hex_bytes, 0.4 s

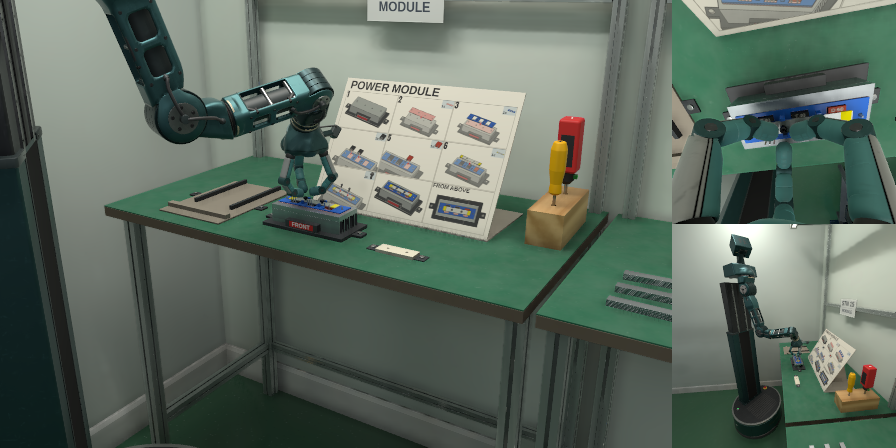R -70 438 1375, -1 100 2, 28 2 -96, 15, tips 0 -16 137, 14 8 136, -14 8 137. Base. Camera 1303, 0 34 94, 100 1 0

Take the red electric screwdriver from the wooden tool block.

7FE7F8657800800800E51800800800800800800800800800800800800
